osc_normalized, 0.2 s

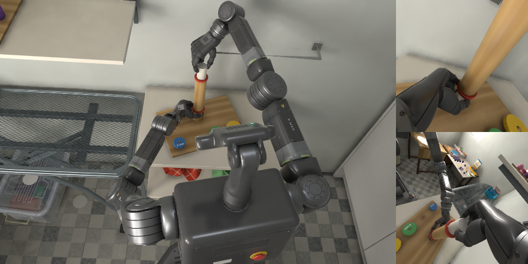R 602 -48 308, 0 0 -100, -29 96 0, 16, tips 15 25 124, 17 69 125, 7 44 70, -10 40 62, -21 40 56. L 601 -44 48, 6 -84 -55, -100 -8 0, 16, tips 15 -25 124, 15 -69 126, 7 -45 63, -10 -43 56, -22 -42 51. Base. Camera -281 202 1217, 55 -16 -82, -20 -98 6

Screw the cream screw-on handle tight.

[0.000, 0.000, 0.000, 0.000, 0.000, 0.000, 0.97, -0.003, -0.024, 0.012, -0.005, 0.023, 0.012, 0.000, 0.000, -0.006, 0.000, -0.001, -0.010, -0.003, 0.000, -0.009, 0.000, 0.000, 0.000, 0.000, 0.000, 0.000, 0.97, 0.000, 0.000, 0.000, 0.000, 0.000, 0.000, 0.000, 0.000, 0.000, 0.000, 0.000, 0.000, 0.000, 0.000, 0.000, 0.000, 0.000, 0.000]
